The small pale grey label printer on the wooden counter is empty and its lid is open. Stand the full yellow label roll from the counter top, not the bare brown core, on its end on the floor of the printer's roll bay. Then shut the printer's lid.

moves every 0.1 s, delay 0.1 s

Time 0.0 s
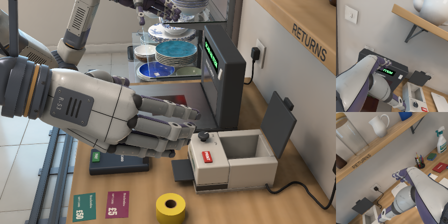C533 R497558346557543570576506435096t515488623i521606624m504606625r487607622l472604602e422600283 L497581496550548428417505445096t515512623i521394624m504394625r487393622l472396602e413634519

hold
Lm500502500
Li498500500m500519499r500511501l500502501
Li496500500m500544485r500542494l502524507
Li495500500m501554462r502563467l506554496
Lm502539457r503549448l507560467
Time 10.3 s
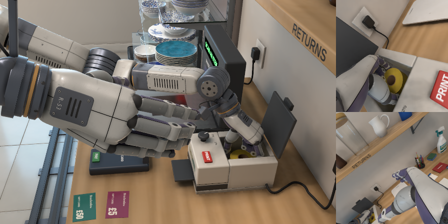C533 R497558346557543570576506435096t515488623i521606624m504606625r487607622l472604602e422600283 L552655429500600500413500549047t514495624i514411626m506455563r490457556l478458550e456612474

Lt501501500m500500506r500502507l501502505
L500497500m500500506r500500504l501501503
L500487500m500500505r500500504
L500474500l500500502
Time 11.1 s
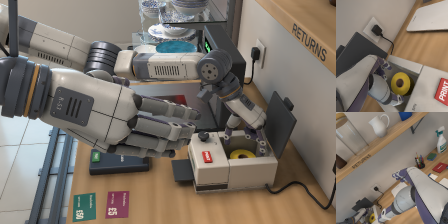C533 R497558346557543570576506435096t515488623i521606624m504606625r487607622l472604602e422600283 L552641430501600500412500548051t515498625i514408625m506456574r490459565l478461558e458607477

L502464501498490494500l501500501
L503468501497487492500
L502471501497486491500
L502471501497486491500
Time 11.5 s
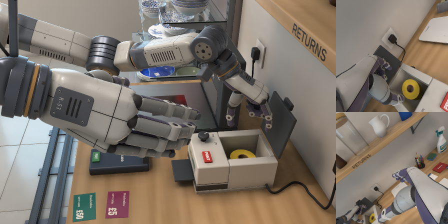C533 R497558346557543570576506435096t515488623i521606624m504606625r487607622l472604602e422600283 L553625430510600497407510536051t515498625i514408625m506456574r490460566l479461559e459605480

L502471500498486490500
L503472500498486490500
L502478500498489493500
L501484500498492495500
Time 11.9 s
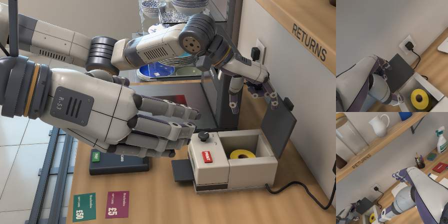C533 R497558346557543570576506435096t515488623i521606624m504606625r487607622l472604602e422600283 L554613430524597497404524515051t515498625i514408625m506456574r490460566l479461559e458606481

L501491500499496497500
hold
hold
hold
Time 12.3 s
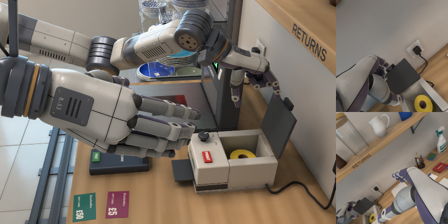C533 R497558346557543570576506435096t515488623i521606624m504606625r487607622l472604602e422600283 L555608430529596497405529508051t515498625i514408625m506456574r490460566l479461559e459605480

L512499500500498499500t500489500i501511500
L524498501500497498500
L534497501500496496500t499489500i500511500
L537499501500496495500t500490500i500512500
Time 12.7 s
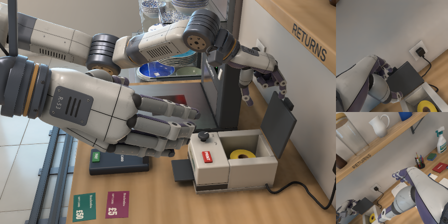C533 R497558346557543570576506435096t515488623i521606624m504606625r487607622l472604602e422600283 L562607431531595498405531505037t515489625i515418626m506456574r490460566l479461559e460602477

L529509500500496496500t500491500i500512500e506484486
L519520500500497496500t500491500i500506500e503492496
L508524501t500496500i500503500
L500521501500500498500t500497499i500507499m500500499r500500499
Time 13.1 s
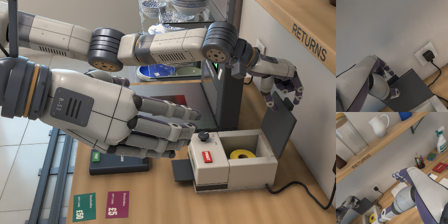C533 R497558346557543570576506435096t515488623i521606624m504606625r487607622l472604602e422600283 L573613431536593500407536500020t515478625i515429626m506456574r490460566l479461559e463596472

L490510500500500498500t500496500i500503500m500501500r499500500
L482499499500500498500t500494499i500505499r500500499
L477494498500500498500t500498500i500499500m500500501r500500501
L476495497
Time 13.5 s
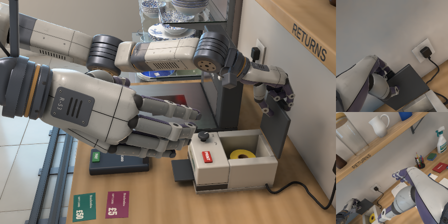C533 R497558346557543570576506435096t515488623i521606624m504606625r487607622l472604602e422600283 L568615430539592500408539500012t515473624i515434625m507457574r490460566l479461559e460602475

L475499497500500499500
L475503498500500499500
L474507497500500498500e490516514
L474510497r500500499
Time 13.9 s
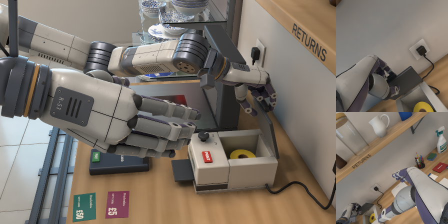C533 R497558346557543570576506435096t515488623i521606624m504606625r487607622l472604602e422600283 L557615429541591500409541500014t515473624i515432625m507456575r490460567l479461559e457609481

L474516497500500499500
L476521497500500498500
L479524498500500498500
L483525498500500498500
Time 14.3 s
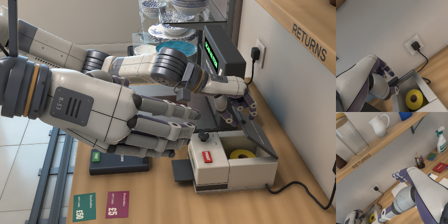C533 R497558346557543570576506435096t515488623i521606624m504606625r487607622l472604602e422600283 L546623428544590500410544500014t515474624i515432625m507456575r490460566l479461559e451618486

L487526499
L490526499500500499500
L493522499
L494518499500500499500
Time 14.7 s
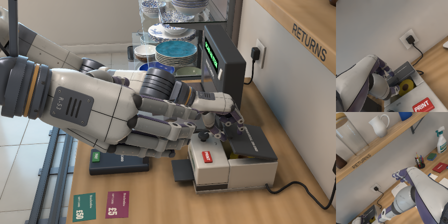C533 R497558346557543570576506435096t515488623i521606624m504606625r487607622l472604602e422600283 L541633428546589500411546500014t515474624i515432625m507456575r490460566l479461559e445625488

L493511499e494505505
L490504499
L489495499
L490490499500500501500
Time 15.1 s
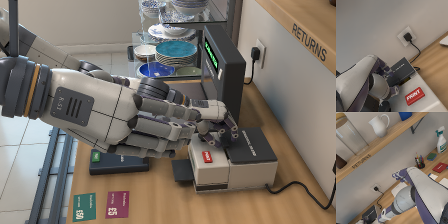C533 R497558346557543570576506435096t515488623i521606624m504606625r487607622l472604602e422600283 L538637427547588500412547500014t515474624i515432625m507456575r490460566l479461559e442628489

L494487499
L497488499500500501500
L498493499
L499498500
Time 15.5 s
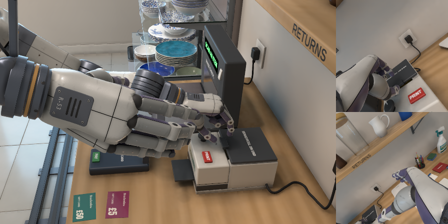C533 R497558346557543570576506435096t515488623i521606624m504606625r487607622l472604602e422600283 L535632427546589500411546500014t515474624i515432625m507456575r490460566l479461559e442627490

hold
hold
L497488501500500501500t500512500i500488500
L492475503t500522500i500478500
L486466504500501501500
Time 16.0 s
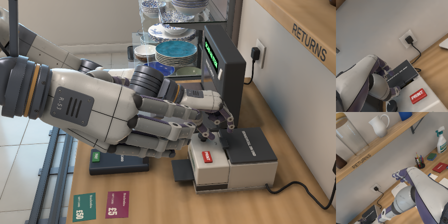C533 R497558346557543570576506435096t515488623i521606624m504606625r487607622l472604602e422600283 L534628427545589500411545500025t515480624i515425626m507456575r490460566l479461559e443627490

L481464505501502502500e508487510
L475464507501503502500
L470469509500504502500
L466474510500505503500
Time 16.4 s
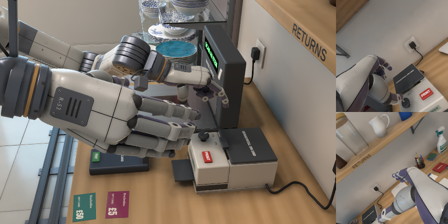C533 R497558346557543570576506435096t515488623i521606624m504606625r487607622l472604602e422600283 L525614430543590499410543503047t515496624i515411625m507456575r490460566l479461559e446622494

L467477510500506503500
L475483507500505502500
L484489505
L492495502500501501500
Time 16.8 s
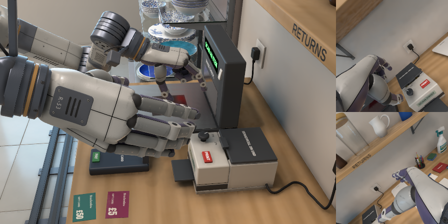C533 R497558346557543570576506435096t515488623i521606624m504606625r487607622l472604602e422600283 L512605433541591496409541510047t515496624i515411625m507456575r490460566l479461559e444621499

hold
hold
hold
hold
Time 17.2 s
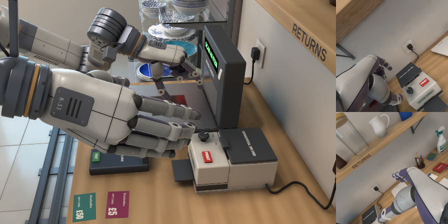C533 R497558346557543570576506435096t515488623i521606624m504606625r487607622l472604602e422600283 L511604434540592496409540510047t515496624i515411625m507456575r490460566l479461559e444620500

hold
hold
hold
hold
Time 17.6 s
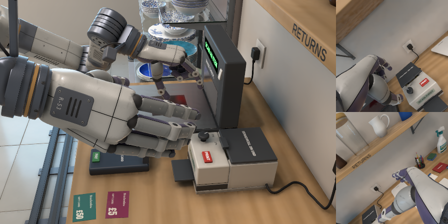C533 R497558346557543570576506435096t515488623i521606624m504606625r487607622l472604602e422600283 L511604434540592496409540510047t515496624i515411625m507456575r490460566l479461559e444620500

hold
hold
hold
hold
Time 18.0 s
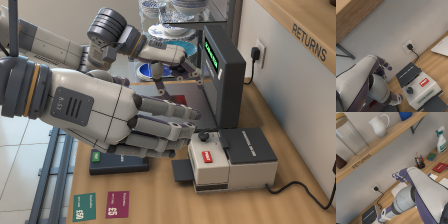C533 R497558346557543570576506435096t515488623i521606624m504606625r487607622l472604602e422600283 L511604434540592496409540510047t515496624i515411625m507456575r490460566l479461559e444620500

done
